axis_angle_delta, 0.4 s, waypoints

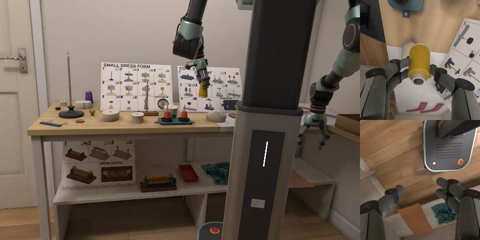R 112 -246 767, 0 0 -100, 0 100 0, 59, tips 0 -39 145, 12 38 146, -12 38 146. L 409 242 950, 12 -23 -97, 90 44 0, 30, tips 0 24 145, 12 -24 147, -12 -23 147. Base. Camera -1035 200 1151, 96 10 -27, 12 -99 6

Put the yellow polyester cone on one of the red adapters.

right position: 0.0 0.0 0.0; rotation: -0.96 -0.28 0.00 0.1; gripper: 6.0; thumb: 0.0 0.0 0.0; index: 0.0 0.0 0.0; middle: 0.0 0.0 0.0
left position: -10.9 8.6 -1.3; rotation: -0.08 0.07 -0.99 5.9; gripper: 1.6; thumb: 0.0 -1.3 -0.4; index: 0.0 1.1 -0.3; middle: 0.0 0.9 -0.3
